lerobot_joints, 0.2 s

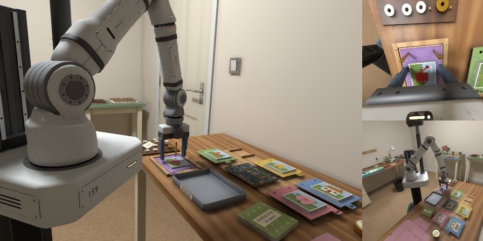R joints -73 38 125 0 16 116, 183 401 37, 0 1 -100, 68 73 1, 82. Torso joints 542. Base. Camera 477 -403 363, -31 93 -22, 94 32 4
{"j1.pos": -73.0, "j2.pos": 37.9, "j3.pos": 125.5, "j4.pos": 0.0, "j5.pos": 16.2, "j6.pos": 116.2, "grip.pos": 75, "t1.pos": 541.6, "forward.pos": 0.0, "left.pos": 0.0, "turn_left.pos": 0.0}

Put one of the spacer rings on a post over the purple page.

{"j1.pos": -73.0, "j2.pos": 33.4, "j3.pos": 126.0, "j4.pos": 0.0, "j5.pos": 20.3, "j6.pos": 116.2, "grip.pos": 75, "t1.pos": 541.6, "forward.pos": 0.0, "left.pos": 0.0, "turn_left.pos": 0.0}
